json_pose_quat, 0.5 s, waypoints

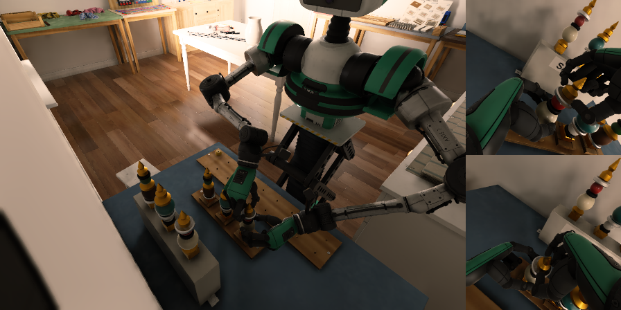R 494 110 129, -3 25 -97, 98 21 2, 21, tips 17 22 107, 17 72 108, 6 43 72, -10 40 63, -22 39 57. L 495 116 74, 31 -89 -33, -94 -33 1, 38, tips 15 -16 124, 24 -69 125, 7 -70 125, -10 -43 56, -22 -42 51. Base. Camera 797 381 702, -50 -56 -66, -75 66 1
{"right": {"position": [0.494, 0.110, 0.129], "rotation": [0.092, -0.621, -0.774, -0.088], "gripper": 0.021, "thumb": [0.017, 0.022, 0.107], "index": [0.017, 0.072, 0.108], "middle": [0.006, 0.043, 0.072], "ring": [-0.010, 0.040, 0.063], "little": [-0.022, 0.039, 0.057]}, "left": {"position": [0.495, 0.116, 0.074], "rotation": [0.337, 0.666, -0.471, 0.470], "gripper": 0.038, "thumb": [0.015, -0.016, 0.124], "index": [0.024, -0.069, 0.125], "middle": [0.007, -0.070, 0.125], "ring": [-0.010, -0.043, 0.056], "little": [-0.022, -0.042, 0.051]}, "base": [0.000, 0.000, 0.000]}

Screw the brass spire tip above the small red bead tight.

{"right": {"position": [0.495, 0.111, 0.131], "rotation": [0.126, -0.217, -0.967, -0.043], "middle": [0.006, 0.043, 0.074], "ring": [-0.010, 0.040, 0.066], "little": [-0.021, 0.039, 0.060]}, "left": {"gripper": 0.024, "thumb": [0.018, -0.048, 0.116], "index": [0.022, -0.055, 0.122], "middle": [0.006, -0.054, 0.119], "little": [-0.021, -0.042, 0.051]}, "base": [0.000, 0.000, -0.001]}
